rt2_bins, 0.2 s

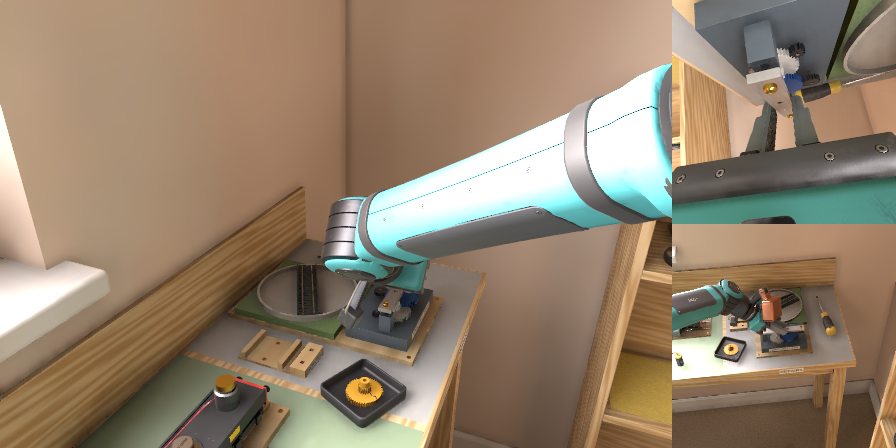R 507 -465 76, -3 -74 -68, 100 -4 0, 19. Camera 338 214 494, 34 -84 -42, -93 -37 -1

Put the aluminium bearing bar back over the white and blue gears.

0 128 127 127 128 128 128 255
